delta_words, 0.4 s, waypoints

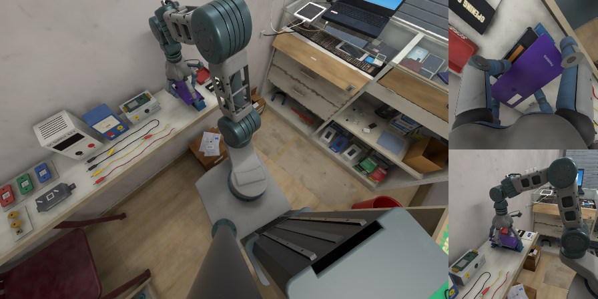R -189 544 545, 0 100 0, -76 0 -65, 70, tips 0 -44 156, 97 0 156, 0 46 157, -97 0 156. Base. Camera 1452, 0 92 40, 100 0 0

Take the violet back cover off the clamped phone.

R left 53 down 6 near 58 cw 4 close 14t500515497i500500500m500473491r501500500 B500500500
